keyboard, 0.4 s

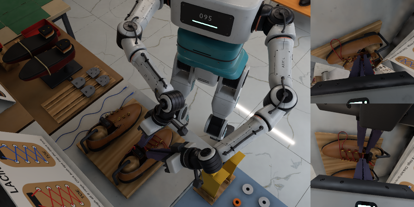R -89 937 474, -42 91 -7, -66 -36 -66, 2. L -55 947 436, -71 59 38, -65 -36 -67, 12. Base. Camera 1071, -4 82 57, 100 4 0

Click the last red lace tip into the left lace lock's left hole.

R> a13 r12 w20 x2 L> a11 r18 w20 k1
